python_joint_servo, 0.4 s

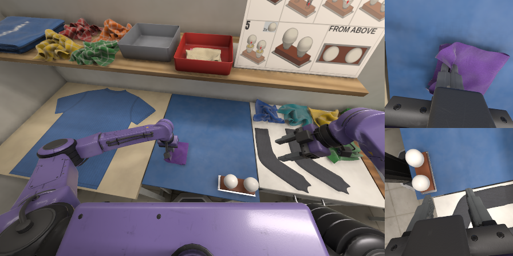R joints 115 116 76 138 -37 -108 -19, 310 -336 245, 8 41 -91, 98 -20 0, 60. L joints 60 43 92 111 -88 -95 94, 409 116 22, 0 -4 -100, -8 -100 4, 4. Torso joints 753. Base. Head 0 57. Camera 120 0 695, 54 0 -84, 0 -100 0
right.servo_j([2.001, 2.024, 1.319, 2.400, -0.641, -1.883, -0.336])
right.gripper.move(0.060)
left.servo_j([1.049, 0.755, 1.612, 1.943, -1.529, -1.656, 1.636])
left.gripper.move(0.004)
torso.move(0.753)
base.move(0.000, 0.000, 0.000)
head.move(0.000, 1.001)

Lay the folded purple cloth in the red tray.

right.servo_j([2.001, 2.024, 1.319, 2.401, -0.641, -1.883, -0.335])
left.servo_j([1.048, 0.787, 1.607, 1.953, -1.534, -1.640, 1.611])
left.gripper.move(0.036)
head.move(0.002, 1.002)
